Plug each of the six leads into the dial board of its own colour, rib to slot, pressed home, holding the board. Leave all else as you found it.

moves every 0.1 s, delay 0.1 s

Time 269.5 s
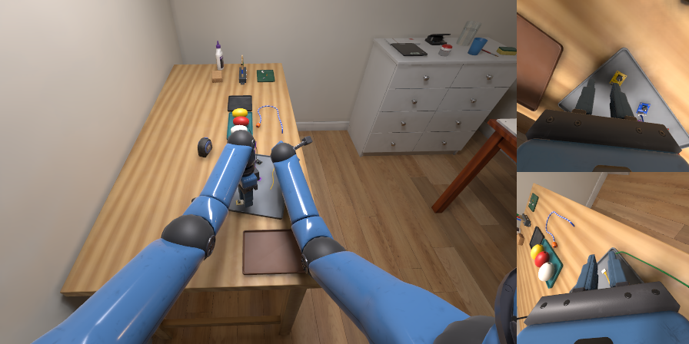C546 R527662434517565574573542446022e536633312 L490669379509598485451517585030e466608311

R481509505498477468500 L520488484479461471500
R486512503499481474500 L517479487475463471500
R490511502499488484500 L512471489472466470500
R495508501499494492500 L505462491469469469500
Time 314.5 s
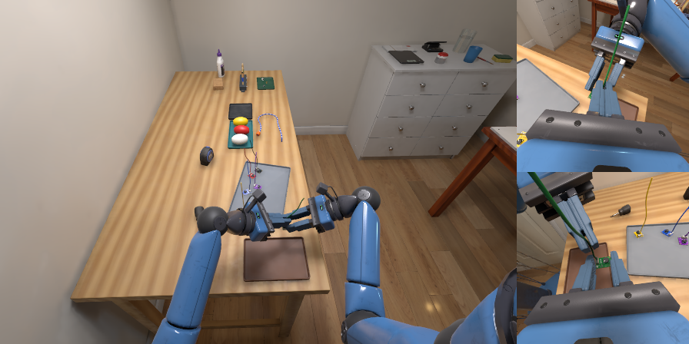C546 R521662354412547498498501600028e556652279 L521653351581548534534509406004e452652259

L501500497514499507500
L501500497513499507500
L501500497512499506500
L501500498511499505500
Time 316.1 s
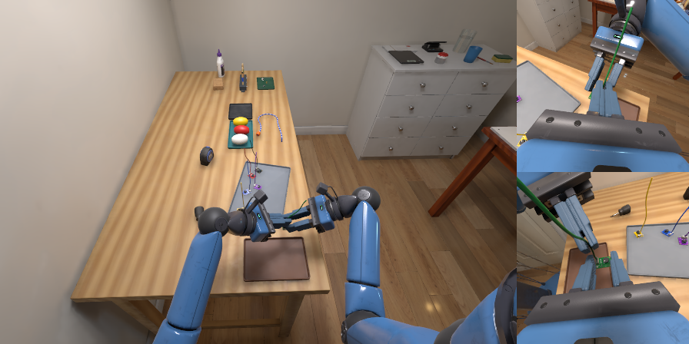C546 R521662354412547498498501600028e556652279 L521653351581548533534507406004e452652260

L500500500496500498520
hold
hold
hold
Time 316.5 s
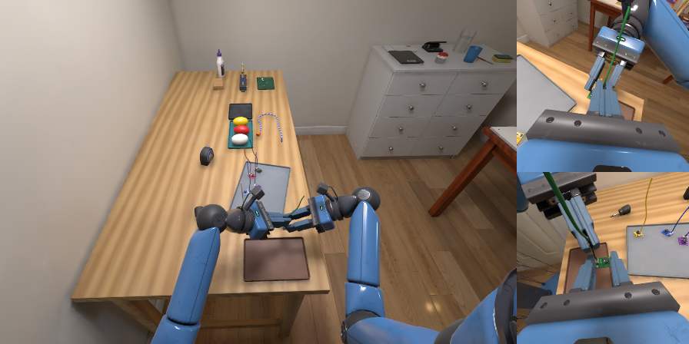C546 R521662354412547498498501600028e556652279 L521653351583547530534499406004e452652261

hold
hold
hold
hold
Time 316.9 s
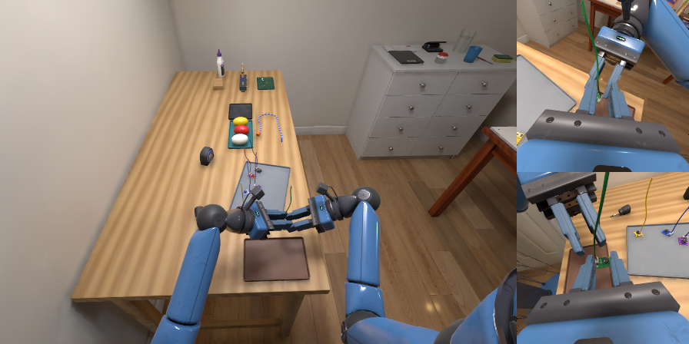C546 R521662354412547498498501600028e556652279 L521653351583547530534499406024e452652261

hold
hold
L500500500500500500532
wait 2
L500499500
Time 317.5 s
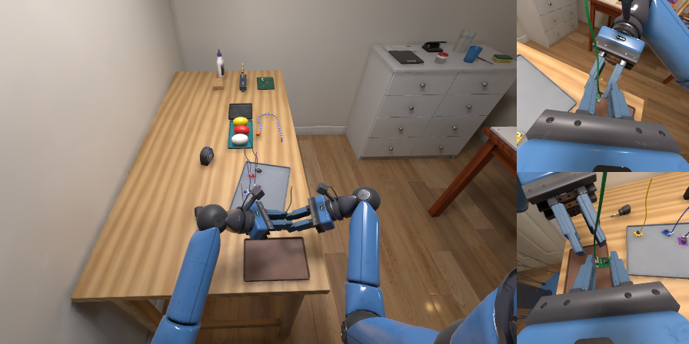C546 R521662354412547498498501600028e556652279 L521653351583547530534499406024e452652261

hold
hold
hold
hold
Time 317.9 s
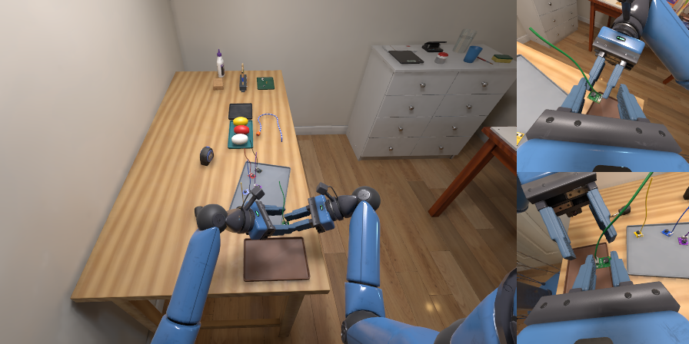C546 R521662354412547498498501600028e556652279 L521653351583547530534499406056e452652261

hold
hold
L500500500500500500460
L500500500500500500460
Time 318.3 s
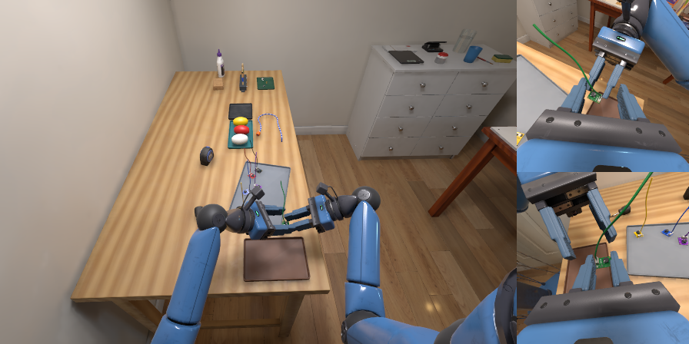C546 R521662354412547498498501600028e556652279 L521653351583547530534499406056e452652261

L500500500500500500460
L500500500500500500460
L500499500500500500468
hold
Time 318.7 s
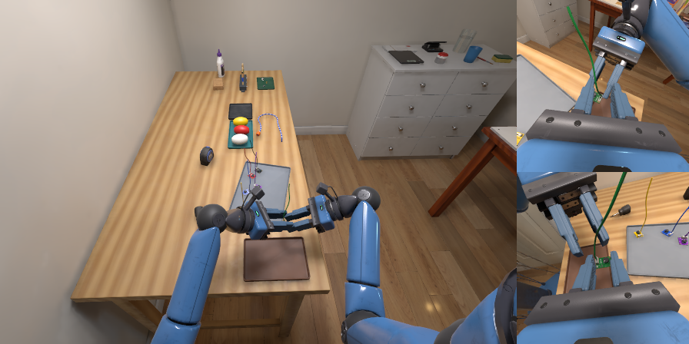C546 R521662354412547498498501600028e556652279 L521653352583547530534499406024e452652261

hold
hold
L500500499503500502500
L500500498508500504500
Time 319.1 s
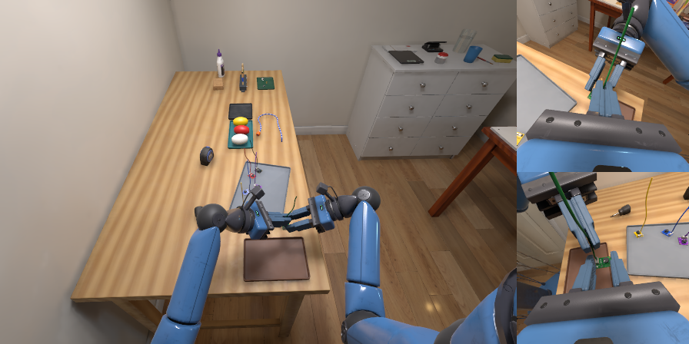C546 R521662354412547498498501600028e556652279 L521653352583547530534499406004e452652261

L501499497512500506500
L501499497514500507500
L501500497515499508500
L501500497515499508500
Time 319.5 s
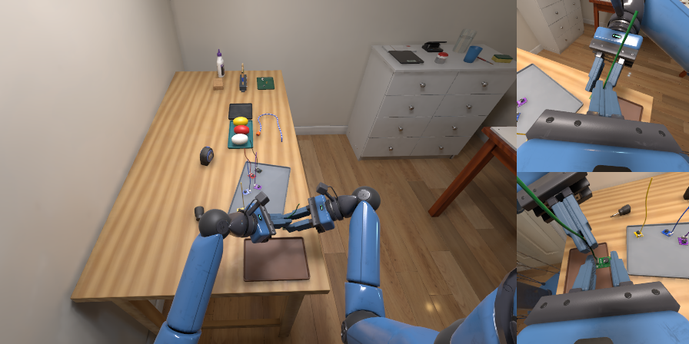C546 R521662354412547498498501600028e556652279 L521653351579548538534517407004e452653257

L501500497515499508500
L501500496515499508500
L501500496515499507500
L501500497515500506500
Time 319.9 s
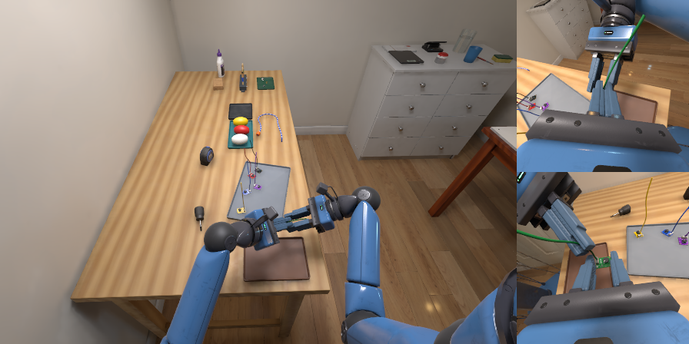C546 R521662354412547498498501600028e556652279 L521653349572548550531542415004e451655251

L500501497514500505500
L500501497513500505500
L500501498509500503500
L501500499504500501500
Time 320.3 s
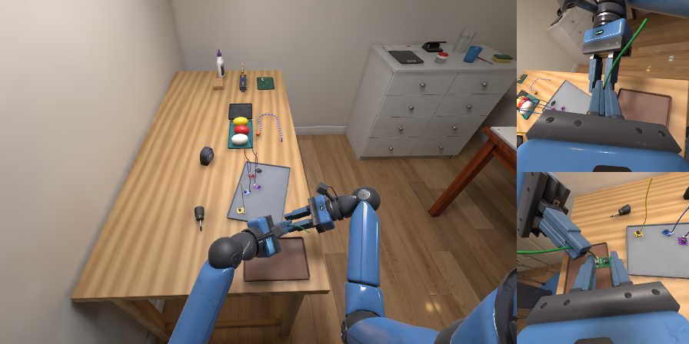C546 R521662354412547498498501600028e556652279 L522654348568542560527562426004e449656245

L500500500498500499500
L500499502492500497500
L500498503488500495500
L500499503485500494500
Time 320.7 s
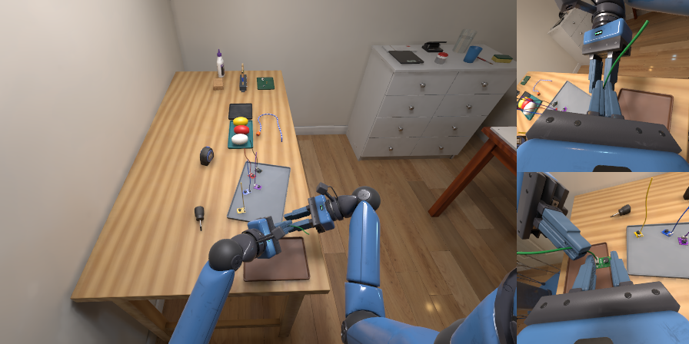C546 R521662354412547498498501600028e556652279 L522653348569542559528560425004e449656245

L499499503484501494500
L499499503485501493500
L499499503485501492500
L499499503485501492500
